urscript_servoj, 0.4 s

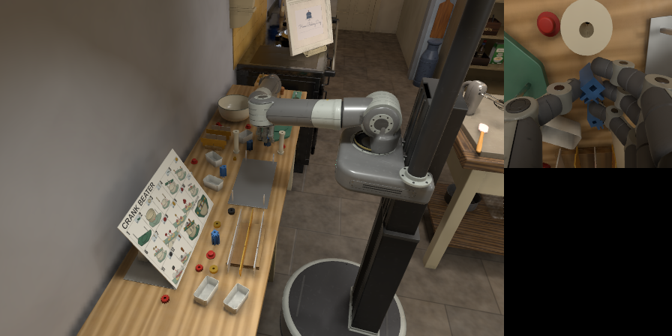R joints -2 98 -80 87 69 95 159, 509 -407 85, 0 0 -100, 8 100 0, 19, tips 0 -18 175, 30 12 176, 0 24 179, -30 13 176. Torso joints 930. Base. Camera 189 1060 1036, 21 -77 -61, -96 -27 1
servoj([-0.0409, 1.7061, -1.3958, 1.5240, 1.2033, 1.6609, 2.7828])
rq_move(224)
set_thumb([0.000, -0.018, 0.175])
set_index([0.030, 0.012, 0.176])
set_middle([0.000, 0.024, 0.179])
set_ring([-0.030, 0.013, 0.176])
set_torso([0.930])
set_base([0.000, 0.000, 0.0000])

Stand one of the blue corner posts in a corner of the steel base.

servoj([-0.1228, 1.5762, -1.3571, 1.6074, 1.1047, 1.6176, 2.1977])
rq_move(249)
set_thumb([0.000, -0.015, 0.173])
set_index([0.030, 0.015, 0.177])
set_middle([0.000, 0.011, 0.175])
set_ring([-0.030, 0.014, 0.176])
set_torso([0.932])
